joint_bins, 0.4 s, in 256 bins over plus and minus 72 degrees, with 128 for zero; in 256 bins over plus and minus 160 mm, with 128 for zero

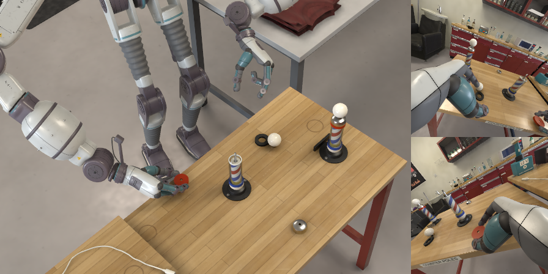R joints 60 62 -83 89 33 21 91, 633 -256 31, 7 87 -50, 100 -3 8, 25, tips 21 26 153, 22 87 154, 9 56 78. L joints 88 52 -121 134 159 75 -11, 519 81 145, 43 -64 -64, -83 -56 0, 39, tips 22 -17 154, 21 -98 155, 9 -54 93. Torso joints 485. Base. Camera 1676 -664 1565, -57 28 -77, 51 86 -6

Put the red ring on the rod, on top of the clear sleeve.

129 128 128 128 127 128 129 22 128 128 128 128 128 128 128 128 128 128 128 128 128 128 128 128 83 128 128 128 128 128 128 128 128 128 128 128 128 128
